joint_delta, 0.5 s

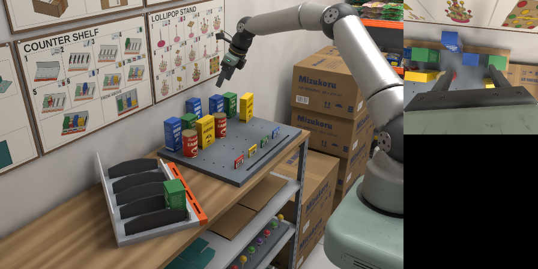R joints 42 53 36 61 -18 52 -26, 729 -264 205, 40 8 -91, 19 -98 0, 78. Torso joints 578. Base. Camera -77 885 688, 56 -69 -45, -79 -61 -3

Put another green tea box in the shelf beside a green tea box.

R484608464339504493512500
